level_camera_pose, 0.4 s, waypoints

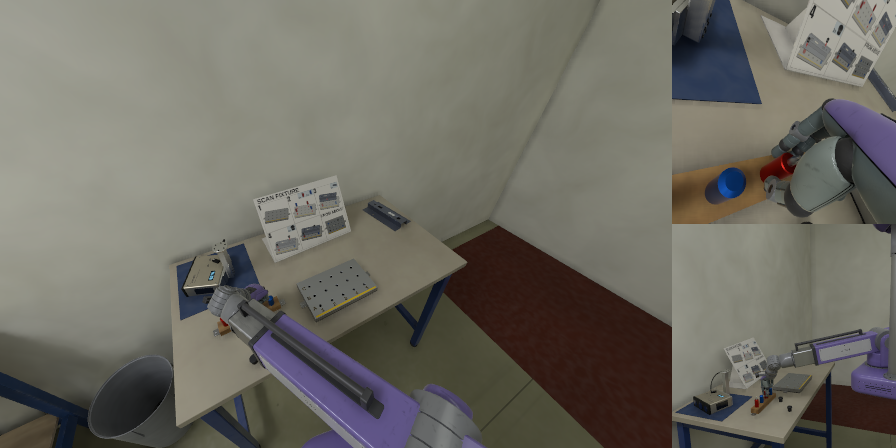R -292 787 492, 0 100 0, 27 0 96, 19, tips 15 31 122, 23 65 123, 6 65 123, -9 31 79, -18 32 71. Base. Head -16 39. Camera 840, 0 63 77, 100 0 0
R427697373500600500527500596019t500500500i500500500m500500500r500500500l500500500 B500500500 E500500

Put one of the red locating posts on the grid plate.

R427697373500600500527500596018t500498500i500494499r500499499l501500501
